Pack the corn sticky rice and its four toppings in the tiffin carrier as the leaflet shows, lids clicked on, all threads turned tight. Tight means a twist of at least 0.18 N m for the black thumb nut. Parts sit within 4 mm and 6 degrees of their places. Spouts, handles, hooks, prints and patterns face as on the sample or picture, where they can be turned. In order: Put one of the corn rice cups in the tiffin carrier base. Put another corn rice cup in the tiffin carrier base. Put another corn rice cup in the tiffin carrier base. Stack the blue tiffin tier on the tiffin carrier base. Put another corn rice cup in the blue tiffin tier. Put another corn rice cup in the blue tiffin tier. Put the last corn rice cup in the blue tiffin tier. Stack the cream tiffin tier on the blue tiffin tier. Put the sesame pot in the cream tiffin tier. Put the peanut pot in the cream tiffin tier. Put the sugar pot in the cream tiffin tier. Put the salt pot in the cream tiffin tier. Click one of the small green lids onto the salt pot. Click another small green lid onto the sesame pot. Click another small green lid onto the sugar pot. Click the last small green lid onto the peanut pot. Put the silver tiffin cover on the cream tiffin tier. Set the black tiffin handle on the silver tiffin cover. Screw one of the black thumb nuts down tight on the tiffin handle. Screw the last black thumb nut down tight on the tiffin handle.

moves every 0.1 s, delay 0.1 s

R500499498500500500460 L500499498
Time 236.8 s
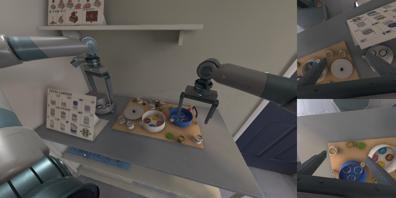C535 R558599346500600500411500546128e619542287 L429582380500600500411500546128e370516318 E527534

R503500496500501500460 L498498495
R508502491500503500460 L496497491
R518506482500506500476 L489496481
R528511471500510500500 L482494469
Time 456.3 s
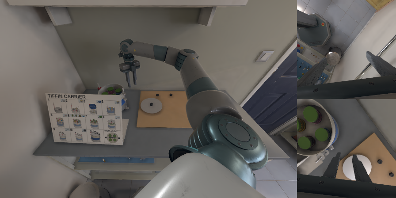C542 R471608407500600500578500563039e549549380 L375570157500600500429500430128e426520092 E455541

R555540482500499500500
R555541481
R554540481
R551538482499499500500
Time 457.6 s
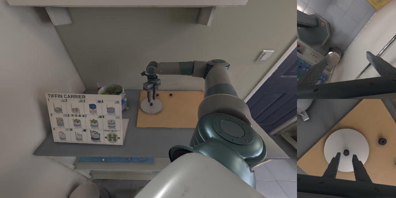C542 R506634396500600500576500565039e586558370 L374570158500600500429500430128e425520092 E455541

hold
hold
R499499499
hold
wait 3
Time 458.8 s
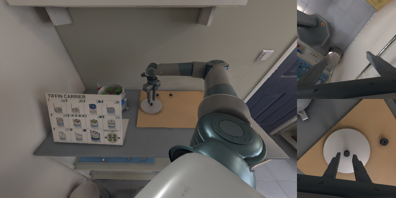C542 R506636396500600500576500565039e586559370 L374570158500600500429500430128e425520092 E455541

R501521500
R501511499
hold
R500501499
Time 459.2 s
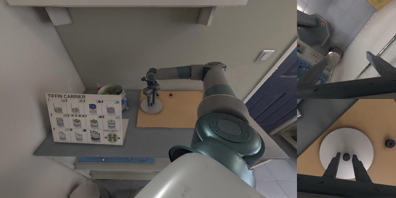C542 R506645396500600500576500565039e585562370 L374570158500600500429500430128e425520092 E455541

hold
R500499500500500500477
hold
R501499499
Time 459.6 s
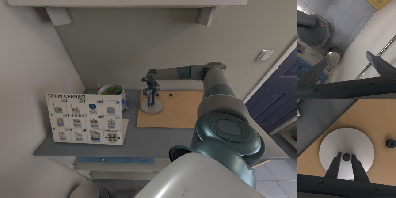C542 R506646396500600500576500565021e585562370 L374570158500600500429500430128e425520092 E455541

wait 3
R500493499
R500485499
R500470500
R501457499
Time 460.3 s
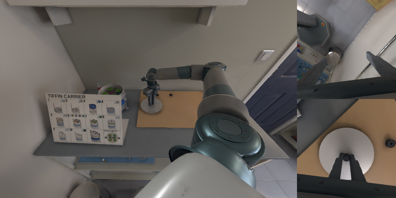C542 R506644396500600500576500565021e585561370 L374570158500600500429500430128e425520092 E455541

R500444499
R499436499
R497432497
R494431496e492480503
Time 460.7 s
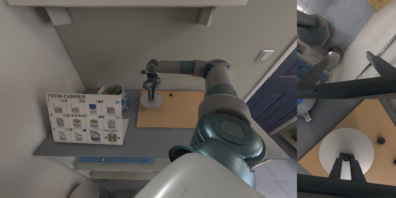C542 R505628396500600500576500564021e586558370 L374570158500600500429500430128e425520092 E455541

R490432494
R485433493
R477437493
R468442496
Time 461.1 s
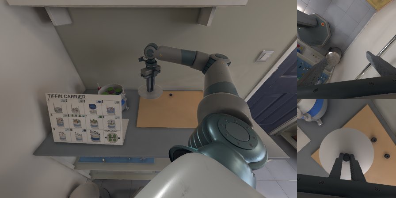C542 R502606394500600500576500564021e583551371 L374570158500600500429500430128e425520092 E455541

R459454507
R451468519e444482516
R444481523501499500500e439486515
R439491521501499500500e437487512
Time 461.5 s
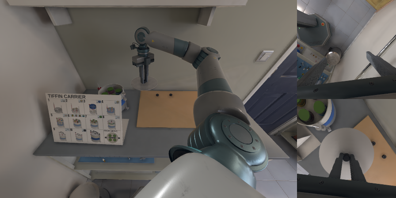C542 R490590396500600499576501565021e569545376 L374570158500600500429500430128e425520092 E455541

R435497512
R433500505
R432501498501499501500
R432502495
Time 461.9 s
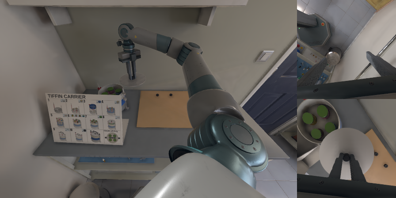C542 R469588401501600499576500565021e548542379 L375570158500600500429500430128e426520092 E455541

R432503492
R433504491
R437505491
R445507492501499500500
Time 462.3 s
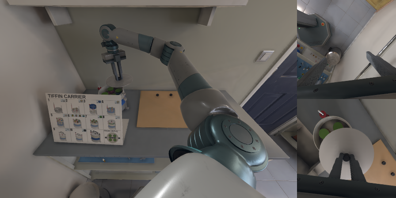C542 R446589400500600499575500566021e526541379 L375570157500600500429500430128e426520092 E455541

R461509494
R478511496
R492509499
hold
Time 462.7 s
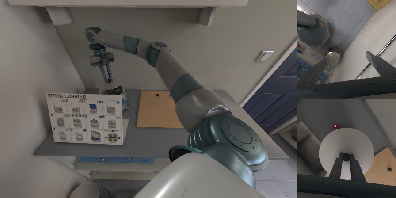C542 R431592397501600500575499567021e512541376 L375570157500600500429500430128e427520092 E455541

R502501500500500501500
hold
hold
R501499500
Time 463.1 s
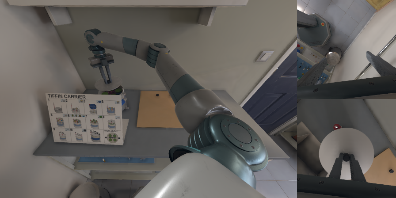C542 R430593397500600500575500567021e511542376 L375570157500600500429500430128e426520092 E455541

R501502500
R501508500
R502518500
R502530500
